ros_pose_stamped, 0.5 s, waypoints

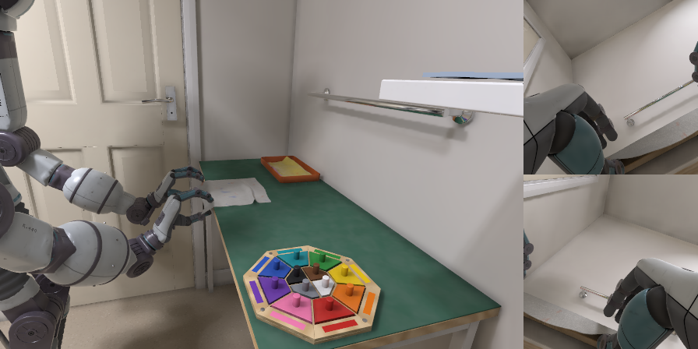R 526 -49 740, 98 18 -5, 5 0 100, 27, tips 22 32 153, 30 79 155, 6 80 154. L 544 146 740, 98 -19 -5, -4 1 -100, 29, tips 22 -32 153, 30 -82 154, 6 -79 154. Base. Camera 355 -900 1128, 37 87 -31, 92 -38 3
right_pose: {position: {x: 0.5257, y: -0.0488, z: 0.7402}, orientation: {x: 0.465, y: 0.554, z: 0.533, w: 0.439}}
right_gripper: {position: 0.0274}
right_thumb: {thumb_x: 0.0216, thumb_y: 0.0318, thumb_z: 0.1531}
right_index: {index_x: 0.0297, index_y: 0.0794, index_z: 0.1546}
right_middle: {middle_x: 0.0058, middle_y: 0.0798, middle_z: 0.1543}
left_pose: {position: {x: 0.5436, y: 0.1458, z: 0.7400}, orientation: {x: -0.459, y: 0.558, z: -0.534, w: 0.438}}
left_gripper: {position: 0.0287}
left_thumb: {thumb_x: 0.0215, thumb_y: -0.0316, thumb_z: 0.1533}
left_index: {index_x: 0.0296, index_y: -0.0820, index_z: 0.1544}
left_middle: {middle_x: 0.0060, middle_y: -0.0795, middle_z: 0.1544}
base: {forward: 0.0000, left: 0.0000, turn_left: 0.000}

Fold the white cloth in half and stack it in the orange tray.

right_gripper: {position: 0.0106}
right_thumb: {thumb_x: 0.0217, thumb_y: 0.0402, thumb_z: 0.1532}
right_index: {index_x: 0.0297, index_y: 0.0698, index_z: 0.1547}
right_middle: {middle_x: 0.0058, middle_y: 0.0701, middle_z: 0.1543}
left_gripper: {position: 0.0111}
left_thumb: {thumb_x: 0.0217, thumb_y: -0.0413, thumb_z: 0.1533}
left_index: {index_x: 0.0295, index_y: -0.0733, index_z: 0.1545}
left_middle: {middle_x: 0.0060, middle_y: -0.0698, middle_z: 0.1544}
base: {forward: 0.0000, left: -0.0001, turn_left: 0.000}
